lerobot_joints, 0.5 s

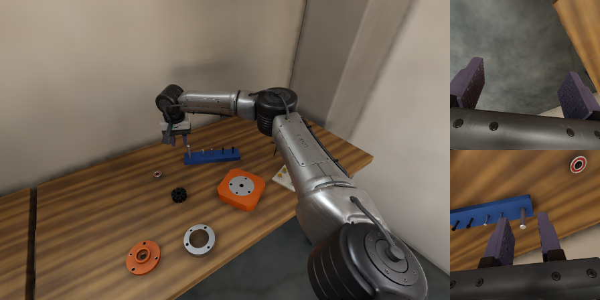R joints 103 73 -109 71 -89 83 -112, 506 -640 1036, 2 -8 -100, 93 35 -1, 32. L joints 101 27 -86 97 100 -98 71, 517 82 1158, 0 0 -100, 0 -100 0, 94. Torso joints 358. Base. Head -75 40. Camera 182 -82 1517, 20 -74 -65, -97 -26 0
{"right_j1.pos": 102.5, "right_j2.pos": 72.6, "right_j3.pos": -109.1, "right_j4.pos": 71.3, "right_j5.pos": -88.6, "right_j6.pos": 83.0, "right_j7.pos": -112.5, "right_grip.pos": 34, "left_j1.pos": 100.6, "left_j2.pos": 26.9, "left_j3.pos": -86.0, "left_j4.pos": 96.6, "left_j5.pos": 100.5, "left_j6.pos": -97.6, "left_j7.pos": 70.8, "left_grip.pos": 100, "t1.pos": 358.5, "forward.pos": 0.0, "left.pos": 0.0, "turn_left.pos": 0.0, "pan.pos": -75.0, "tilt.pos": 40.2}

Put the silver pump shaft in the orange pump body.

{"right_j1.pos": 93.6, "right_j2.pos": 64.8, "right_j3.pos": -108.1, "right_j4.pos": 45.0, "right_j5.pos": -83.8, "right_j6.pos": 78.2, "right_j7.pos": -114.1, "right_grip.pos": 34, "left_j1.pos": 100.6, "left_j2.pos": 26.9, "left_j3.pos": -86.0, "left_j4.pos": 96.6, "left_j5.pos": 100.5, "left_j6.pos": -97.6, "left_j7.pos": 70.8, "left_grip.pos": 100, "t1.pos": 358.5, "forward.pos": 0.0, "left.pos": 0.0, "turn_left.pos": 0.0, "pan.pos": -74.9, "tilt.pos": 40.2}
